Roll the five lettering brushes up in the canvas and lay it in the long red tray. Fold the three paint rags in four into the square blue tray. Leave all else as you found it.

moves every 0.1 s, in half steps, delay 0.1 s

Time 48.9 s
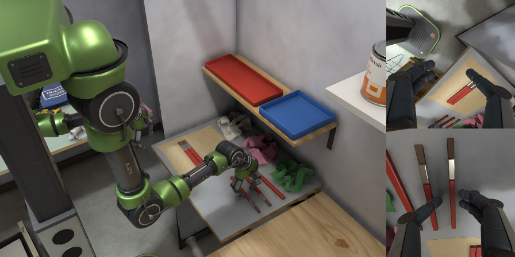C539 R529764481500600500413500450031t500476645i512523646m488523647e447699417 L431744536508600504543494590059t500539645i512462647m488462647e337684494

R496514499
R496510499
hold
hold
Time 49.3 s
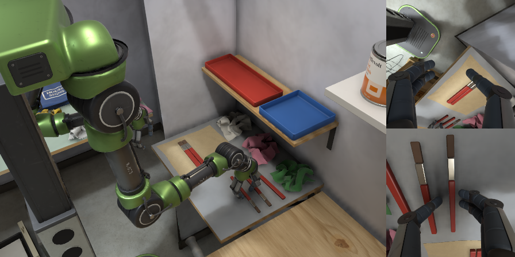C539 R528766481500600500413500450031t500476645i512523646m488523647e447699417 L431744536508600504543494590059t500539645i512462647m488462647e337684494

R499500498
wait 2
Rt500504500i500496500m500495500
hold
Rt500504500i500496500m500495500
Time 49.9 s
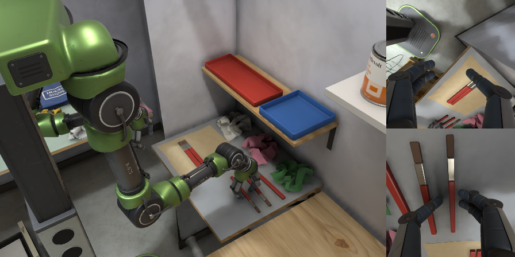C539 R528766481500600500413500450025t500478645i512521646m488520647e447699417 L431744536508600504543494590059t500539645i512462647m488462647e337684494

Rt500504500i500496500m500494500
Rt500504500i500496500m500495500
Rt500504500i500496500m500494500
Rt500504500i500496500m500494499
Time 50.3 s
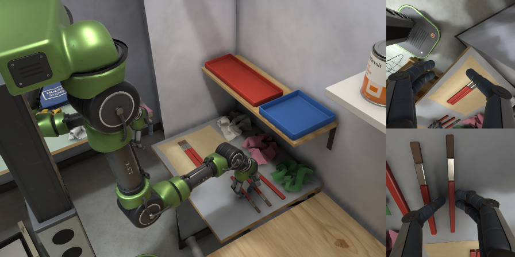C539 R528766481500600500413500450015t500483645i512516646m488514647e447699417 L431744536508600504543494590059t500539645i512462647m488462647e337684494

Rt500504500i500496500m500494499
Rt500504500i500496500m500495500
Rt500499500i500496500m500501500
Rt500502499i500499499m500498499
Rt500506498i500497499m500496498
